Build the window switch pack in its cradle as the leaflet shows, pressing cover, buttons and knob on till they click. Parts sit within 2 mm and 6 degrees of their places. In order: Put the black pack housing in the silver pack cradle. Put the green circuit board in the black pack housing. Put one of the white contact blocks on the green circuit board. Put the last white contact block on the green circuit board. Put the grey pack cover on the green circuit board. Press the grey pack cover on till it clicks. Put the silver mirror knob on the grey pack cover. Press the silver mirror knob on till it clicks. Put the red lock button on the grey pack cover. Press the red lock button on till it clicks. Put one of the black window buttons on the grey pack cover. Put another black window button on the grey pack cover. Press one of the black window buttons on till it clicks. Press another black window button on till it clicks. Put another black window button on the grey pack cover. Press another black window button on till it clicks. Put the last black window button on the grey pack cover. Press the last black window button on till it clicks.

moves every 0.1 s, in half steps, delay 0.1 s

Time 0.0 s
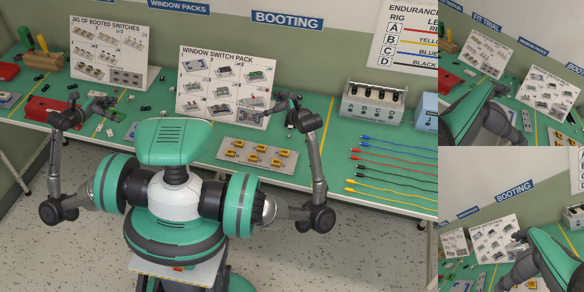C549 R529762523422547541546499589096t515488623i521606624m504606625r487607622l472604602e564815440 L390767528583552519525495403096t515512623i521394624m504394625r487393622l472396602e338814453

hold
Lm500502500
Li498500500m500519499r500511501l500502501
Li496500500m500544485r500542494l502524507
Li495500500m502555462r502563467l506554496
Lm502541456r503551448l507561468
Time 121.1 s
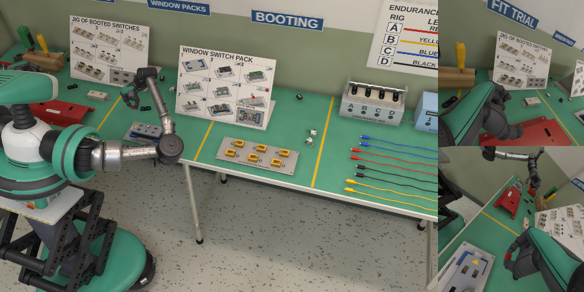C549 R393811575500600501408500540003t515534624i516558626m507545563r490541556l478541551e440789491 L278801622577557471465500406041t515492624i515415626m506457574r490460566l479461560e210816542

R548504417496490503500
R540504433497492501500
R533504447497494501500
R519502469
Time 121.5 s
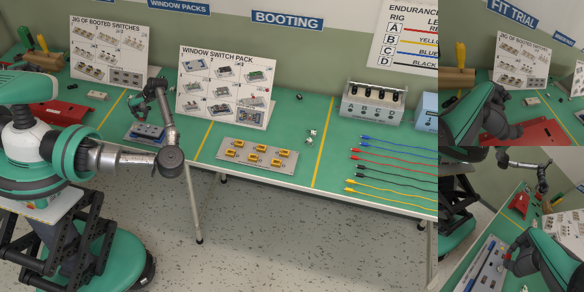C549 R402811560500600501406500533003t515534624i516558626m507545563r490542556l478541551e441782475 L278801622577557471465500406041t515492624i515415626m506457574r490460566l479461560e210816542

hold
hold
hold
hold
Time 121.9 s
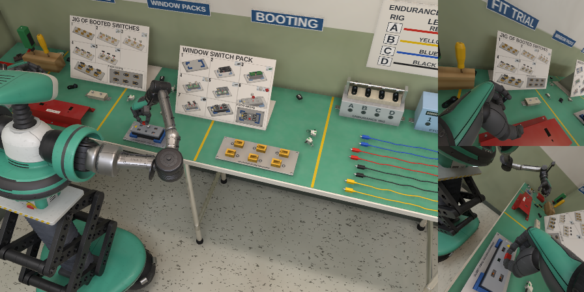C549 R404811557500600500405500533003t515534624i516558626m507545563r490542556l478541551e441781473 L278801622577557471465500406041t515492624i515415626m506457574r490460566l479461560e210816542

R500514500
R498530499500502500500
R498534499
R498528499
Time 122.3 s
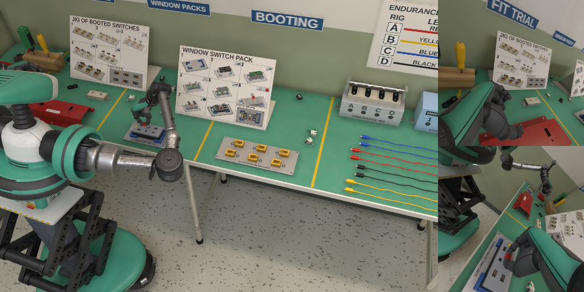C549 R404815557500600500406500533003t515534624i516558626m507545563r490542556l478541551e441782472 L278801622577557471465500406041t515492624i515415626m506457574r490460566l479461560e210816542

R500522500
R500520500
R500514500
R498508499
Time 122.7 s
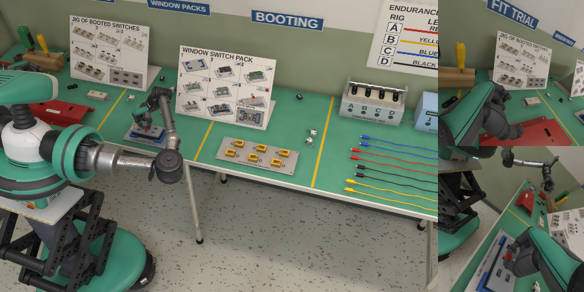C549 R404820557500600500406500533003t515534624i516558626m507545563r490542556l478541551e441782472 L278801622577557471465500406041t515492624i515415626m506457574r490460566l479461560e210816542

R498504499
R500502500
hold
R500500500
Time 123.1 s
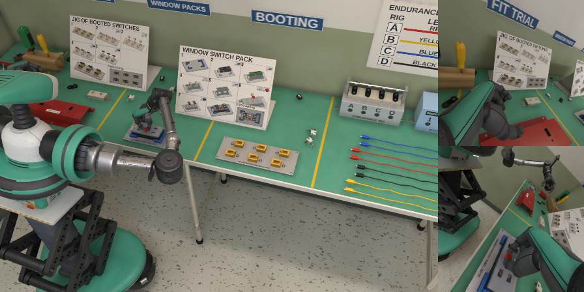C549 R404821557500600500406500533003t515534624i516558626m507545563r490542556l478541551e441782472 L278801622577557471465500406041t515492624i515415626m506457574r490460566l479461560e210816542

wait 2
R500500500
R500502500
R499504502
R499504502
R498506504
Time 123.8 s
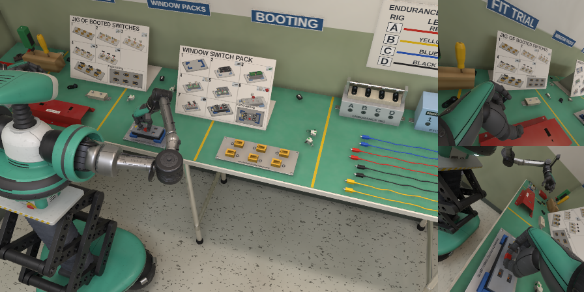C549 R404822558500600500406500533003t515534624i516558626m507545563r490542556l478541551e441783472 L278801622577557471465500406041t515492624i515415626m506457574r490460566l479461560e210816542

R498506504
R499508502
R500506500
hold
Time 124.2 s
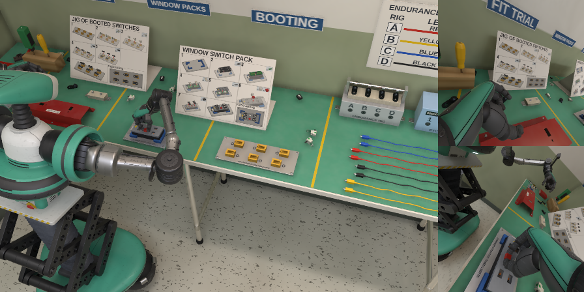C549 R403823558500600500406500533003t516533624i516557626m507545562r490542556l478541551e441783472 L278801622577557471465500406041t515492624i515415626m506457574r490460566l479461560e210816542

R501504498
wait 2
Rt501506498i501494498
R503502499t500501500i501500500
R501500498t500499500i500501500
R501498498t500498500i500502500
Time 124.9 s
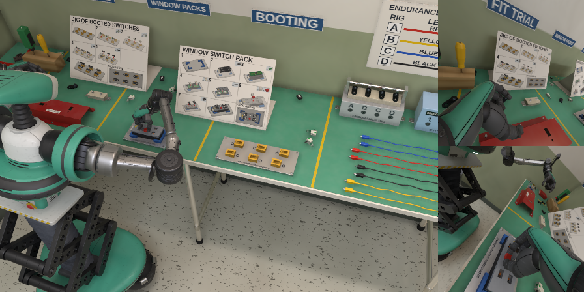C549 R403823558500600500406500533004t515532625i516558626m507545562r490542556l478541551e441783472 L278801622577557471465500406041t515492624i515415626m506457574r490460566l479461560e210816542

R501492498t500498500i499502500
R500486500t500497500i499503500
R500480500500500496500t500496500i499507500m500499504r500500503l500500502
R503478499498500490500t500497500i499506500r500499504l500499503
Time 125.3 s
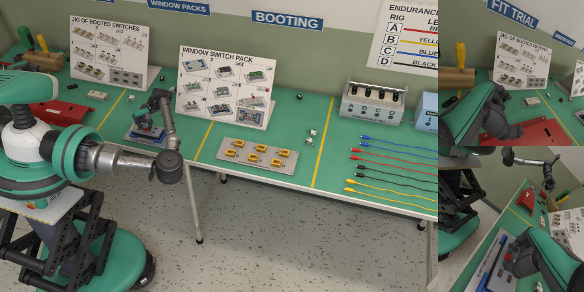C549 R403821558500600500406500533008t515530625i516561626m507545563r490542556l478541551e441783473 L278801622577557471465500406041t515492624i515415626m506457574r490460566l479461560e210816542

R511482497495500484500t500499500m500499508r501497505l501498504
R517490493493500483500i500501500m499500505r500499505l501499505
R517498493493500483500m499500504r500500504l500500503
R512504495494500486500m500500502r500501503l500500503
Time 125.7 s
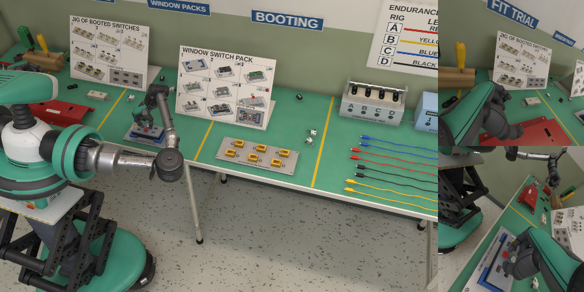C549 R406818557511599497406511533012t515528625i515566626m506544570r490540563l479539557e441783475 L278801622577557471465500406041t515492624i515415626m506457574r490460566l479461560e210816542

R506512497496500491500m500500502r500500502
R501518498m500500502r500500502
R500518500m500500502l500500501
R503518499m500500502
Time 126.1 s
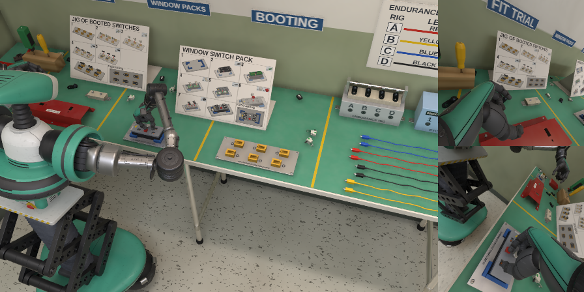C549 R407820556516599495407517533011t515528625i515565625m506544572r490540565l479539559e441784475 L278801622577557471465500406041t515492624i515415626m506457574r490460566l479461560e210816542

R504518497
R505516498i499503501
R505504498i499504501
R505490498
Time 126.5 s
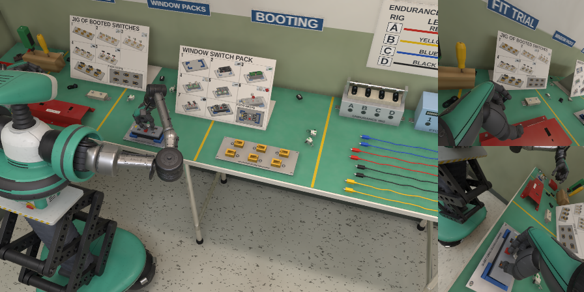C549 R407820557515599495407516533011t515528625i515563625m506544574r490541566l478539559e441784475 L278801622577557471465500406041t515492624i515415626m506457574r490460566l479461560e210816542

R505480498i499504501
R501470498i500501500
R498466499i500499500
R499468502
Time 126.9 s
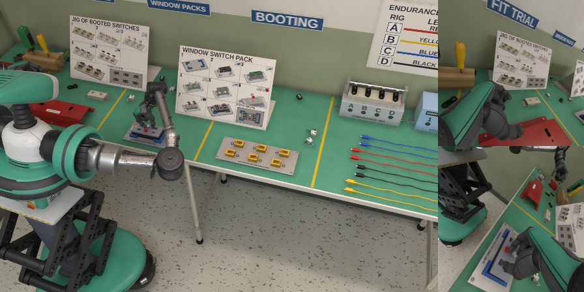C549 R408815556516599494407517533013t515528625i515567626m506544574r490541566l478539559e441783476 L278801622577557471465500406041t515492624i515415626m506457574r490460566l479461560e210816542

R502480501
hold
hold
hold
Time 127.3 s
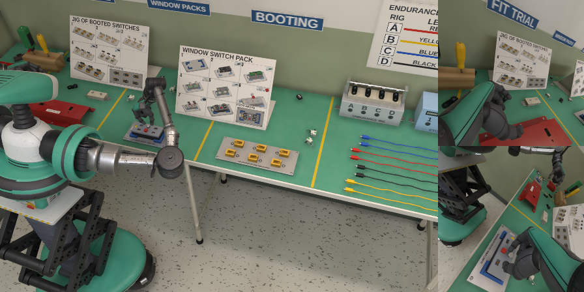C549 R408812556516599494407517533012t515528625i515566626m506544574r490541566l478539559e441783477 L278801622577557471465500406041t515492624i515415626m506457574r490460566l479461560e210816542

Rt500499500i500502500m500500501
Rt500491502i500512502m499501512r500500503l501499501
Rt499477502i502525502m498510532r499501525l502497513
Rt500466499i502530499m497539546r496526551l499509538
Rt500469497i502525497m498559537r496552551l494540547
Ri505516497m500544519r498563528l492567527
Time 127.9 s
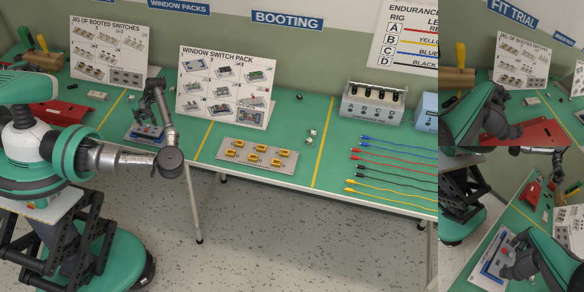C549 R408812556516599494407517533064t515501626i517594627m504565617r488550607l479540587e441783477 L278801622577557471465500406041t515492624i515415626m506457574r490460566l479461560e210816542

Rm501525502r501536507l494555505
Rm500511499r501518498l499526494
Rr500508498l500508496
Rm500504500
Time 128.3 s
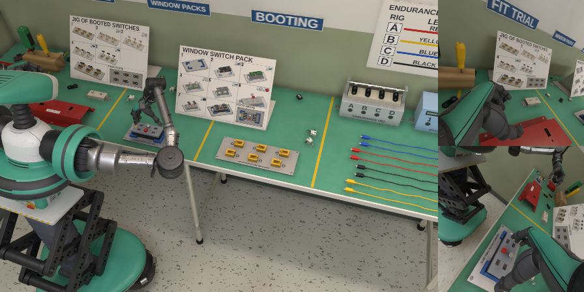C549 R408812556516599494407517533096t515488623i521604625m504604625r487602622l472601604e441783477 L278801622577557471465500406041t515492624i515415626m506457574r490460566l479461560e210816542

hold
Rr500501500
R502490501497504501500t500511502i500496501m500494500r500494500l500497502e501492503 Lt500496500i500503500
R507468508494514503500t500516502i500490501m500489500r500488500l500492504 Lt500490500i500508500
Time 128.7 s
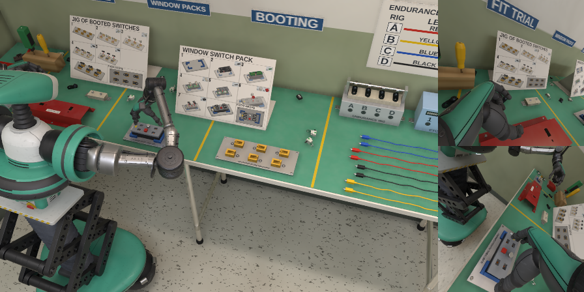C549 R408812556516599494407517533096t515488623i521604625m504606625r487607621l472604602e442783477 L278801622577557471465500406041t515492624i515415626m506457574r490460566l479461560e210816542

R511448513489522508500t500516501i500490500m500488500r500487500l500491504 Lt500489500i500510500
R515442515485528510500t500512500i500493499m500488500r500487500l500492504 Lt500499500i500501500
R515442515483532511500t500511500i500493499m500488500r500487500l500494503 Lt500492499i501508499m500500499r500500499l500500499
R515446515485532512500t500507500i500490500m500488500r500489500l501491502 Lt500499500i500503500m500499500r500500501l499500500
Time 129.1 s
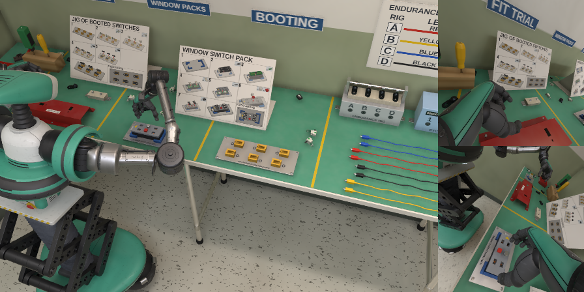C549 R410802558508598484413515547069t515507624i521591626m504591625r487590621l472595607e442782483 L278801622577557471465500406030t515484625i515422626m506457574r490460566l479461560e210816542

R513450514485532512500i500501500m500501500r500497500l501494502 Lt500497500i500507499r499500500l500499500
R514452512486532513500t500507500i500499500m500501500r500499500l500495500 Li500499500m500500501r500500501l500500501
R512454511487532516500t500501500i500497500m500496500r500498500l500496500 Li500499500
R513456509487532516500i500497500m500495500l500496500
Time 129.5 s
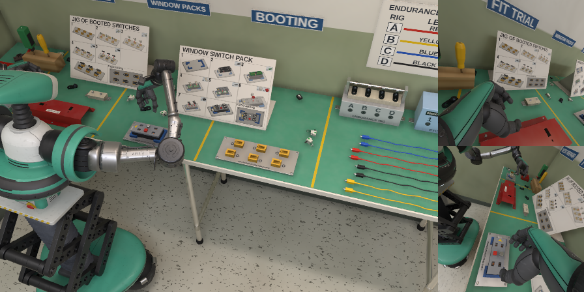C549 R412791561493596473425513564057t515515625i521587626m504587625r487583621l473586609e441781488 L278801622577557471465500406024t515481624i515427625m506456574r490460566l479461560e210816542

R513458509489532517500i500496500m500495500
R513458509489532517500t500500499i500501500m500500499
R514458507491532518500t500505500i500498500m500499500
R512460507491532518500t500499500i500497500m500499500
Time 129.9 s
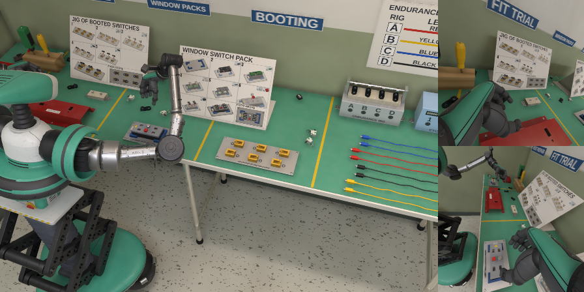C549 R414782562474591469440510579054t515514624i521584626m504582625r487581621l473583609e441780489 L278801622577557471465500406025t515481624i515426626m506457574r490460566l478461560e210816542

R512462507492532519500t500502500i500498499
R512462507494532520500t500497500i500498500
R512460507496532520500i500499500
R512460507496532520500
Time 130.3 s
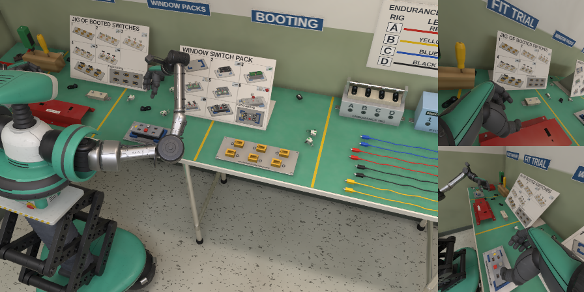C549 R416774564455585473458507591051t515515624i521581625m504580625r487581621l473583609e442778487 L278801622577557471465500406025t515481624i515426626m506457574r490460566l478461560e210816542

R513462505497532519500
R512464504499532520500
R512462504499532520500
R512462504500532521500
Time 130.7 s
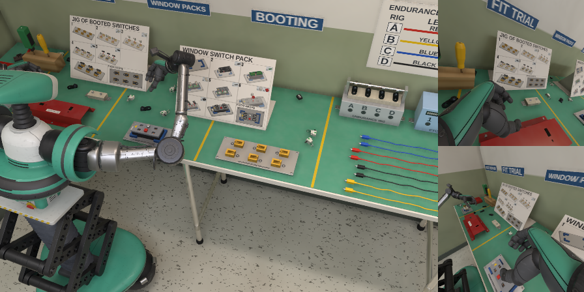C549 R418766566438577483479504598052t515513624i521580626m504580625r487581621l473583609e442777483 L278801622577557471465500406025t515481624i515426626m506457574r490460566l478461560e210816542

R512462504500532521500e500486462
R512462504502532522500
R510460503503532520500
R509462505504530518500
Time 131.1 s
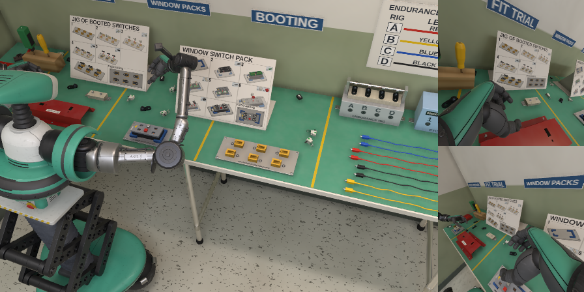C549 R420757567425566500502502600052t515513624i521580626m504580625r487581621l473583609e442774475 L278801622577557471465500406025t515481624i515426626m506457574r490460566l478461560e210816542

R509464505506526514500
R509468505505520512500
R506476501504514509500
hold
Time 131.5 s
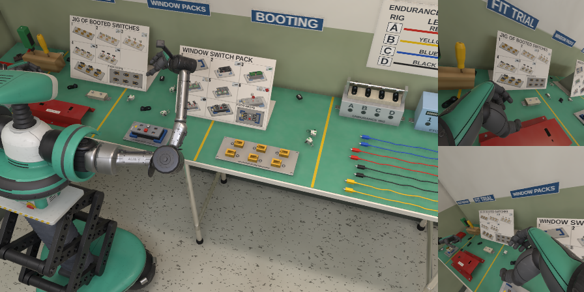C549 R422750569420559515518500598052t515513624i521580626m504580625r487581621l473583609e442773471 L278801622577557471465500406025t515481624i515426626m506457574r490460566l478461560e210816542

R500496500
hold
hold
hold
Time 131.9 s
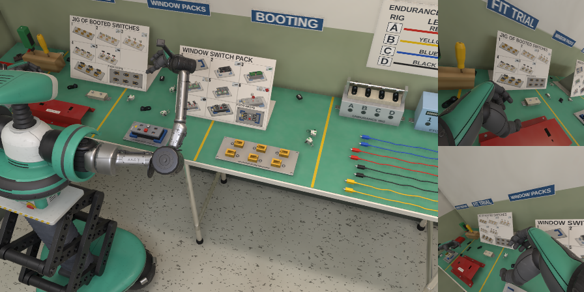C549 R422749569420557517520499598052t515513624i521580626m504580625r487581621l473583609e441773470 L278801622577557471465500406025t515481624i515426626m506457574r490460566l478461560e210816542

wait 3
L497500501 B500498500
B501491500
B503479501
R506502497499500502500 B505467501
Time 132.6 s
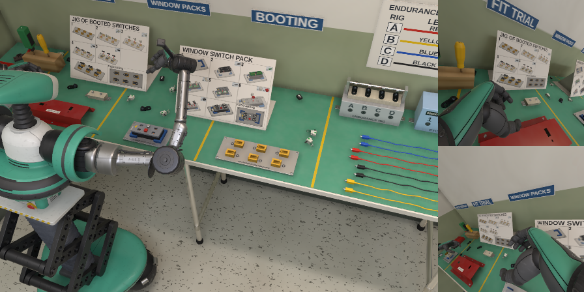C549 R424748568420558517520499598052t515513624i521580626m504580625r487581621l473583609e445773470 L280802621577556471465500406025t515481624i515426626m506457574r490460566l478461560e214816541

B506456501
B508447502
L504498497 B509440503
B509436502
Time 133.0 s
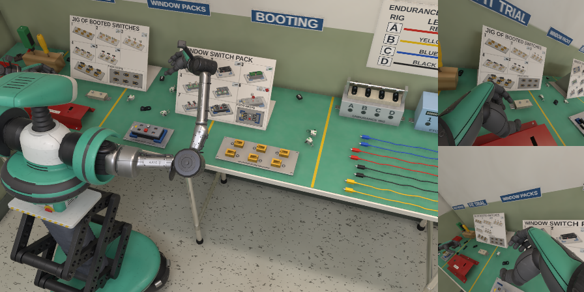C549 R445749564420557516519500598052t515513624i521580626m504580625r487581621l473583609e466773466 L301801616577557472465500406025t515481624i515426626m506457574r490460566l478461560e235816536

B509434502
B509433502
B509435502
B509440502
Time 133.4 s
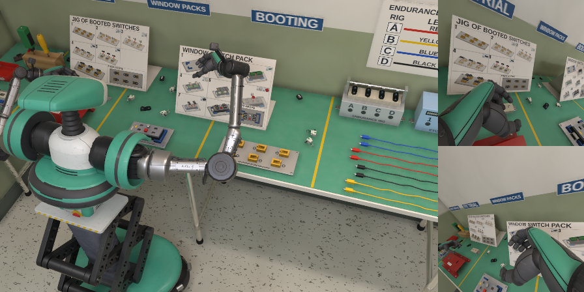C549 R472749558419557515519500598052t515513624i521580626m504580625r487581621l473583609e493773460 L328801610577557472466500406025t515481624i515426626m506457574r490460566l478461560e261816529

B508447502
B506455502
B504465501
B503477500
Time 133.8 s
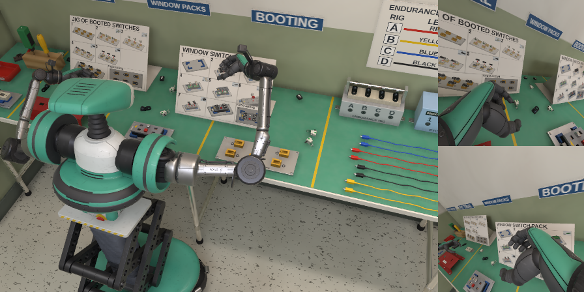C549 R491749555419557515518500598052t515513624i521580626m504580625r487581621l473583609e512773457 L346801606577557473466500406025t515481624i515426626m506457574r490460566l478461560e280816525

hold
hold
hold
hold
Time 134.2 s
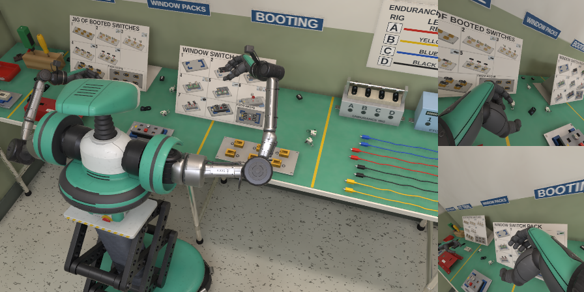C549 R492749555419557515518500598052t515513624i521580626m504580625r487581621l473583609e515773457 L348802606578557472466500406025t515481624i515426626m506457574r490460566l478461560e282816524

hold
hold
hold
hold
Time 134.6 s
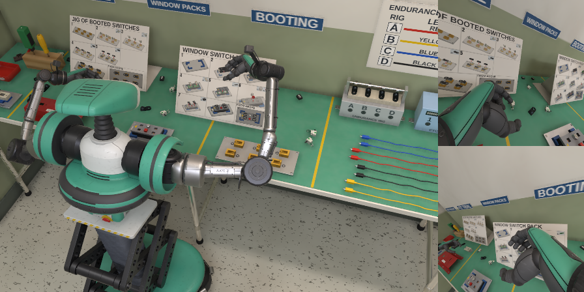C549 R493749554419557515518500598052t515513624i521580626m504580625r487581621l473583609e515773457 L348801605578557472466500406025t515481624i515426626m506457574r490460566l478461560e282816524

hold
hold
hold
R499502527499500493500t500499500i500501500m500501500r500501500l500501500
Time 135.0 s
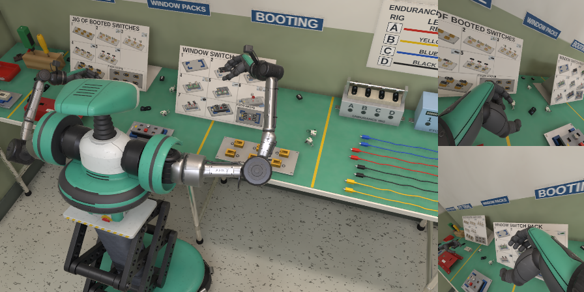C549 R493749554419557515518500598052t515513624i521580626m504580625r487581621l473583609e514773457 L348801605578557472466500406025t515481624i515426626m506457574r490460566l478461560e282816524

R499504558496498486500
R496508584493496478500
R497510591492498473500
R496510593491498470500
